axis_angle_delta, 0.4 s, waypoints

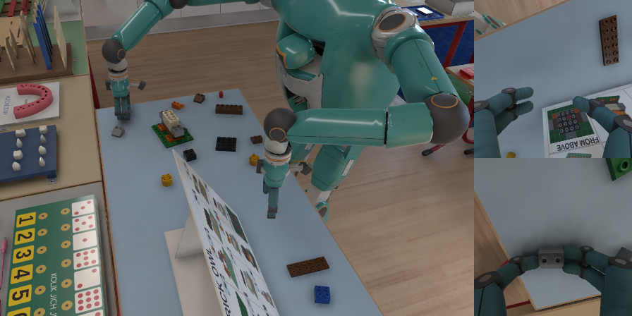R 544 -394 3, -1 1 -100, 54 84 0, 29, tips 0 -25 130, 12 21 131, -12 20 131. L 457 272 89, 0 -1 -100, 64 77 -1, 56, tips 0 37 135, 12 -36 136, -12 -36 136. Base. Camera 934 747 804, -46 -60 -65, -80 59 3

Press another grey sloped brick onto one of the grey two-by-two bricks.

right position: -0.6 0.8 0.7; rotation: 0.00 0.02 -1.00 4.0; gripper: 1.1; thumb: 0.0 1.6 -0.9; index: 0.0 -1.3 -0.6; middle: 0.0 -1.3 -0.6
left position: 0.8 10.7 -2.9; rotation: 0.02 0.02 1.00 15.1; gripper: 5.6; thumb: 0.0 0.0 0.0; index: 0.0 -0.1 0.0; middle: 0.0 0.0 -0.1
